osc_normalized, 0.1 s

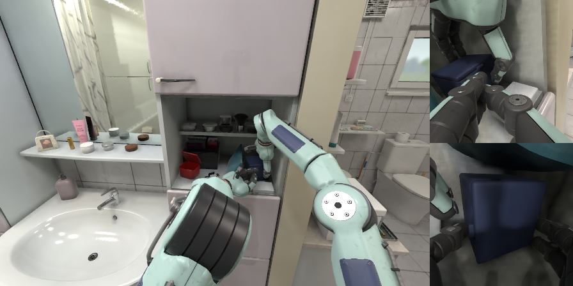R 859 -138 72, 50 -10 -86, 86 17 48, 97, tips 0 -60 177, 15 60 178, -15 59 178. L 747 -100 58, 68 -70 -21, -74 -66 -17, 0, tips 0 -26 171, 15 -32 192, -15 -30 191. Camera 62 9 515, 91 9 -40, 10 -99 0

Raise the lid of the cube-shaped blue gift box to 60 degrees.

[0.000, 0.000, 0.000, 0.000, 0.000, 0.000, -0.07, 0.000, 0.000, 0.000, 0.000, 0.000, 0.000, 0.000, 0.000, 0.000, 0.017, -0.018, -0.002, -0.018, -0.008, -0.004, 1.00, 0.000, 0.028, 0.032, 0.000, 0.000, 0.000, 0.000, -0.008, 0.002]
